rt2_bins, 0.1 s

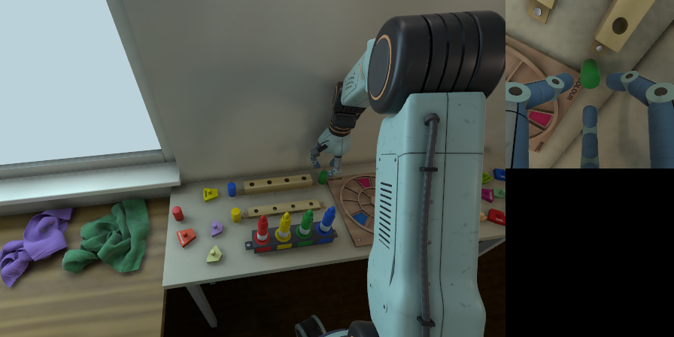R 408 -293 75, 0 0 -100, 94 -33 0, 40, tips 0 -28 146, 24 14 146, -24 14 146. Base. Camera 44 173 661, 59 -32 -74, -47 -88 0

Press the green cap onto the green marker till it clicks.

0 128 128 124 128 128 128 183 128 128 128 128 128 128 128 128 128 128 128 128
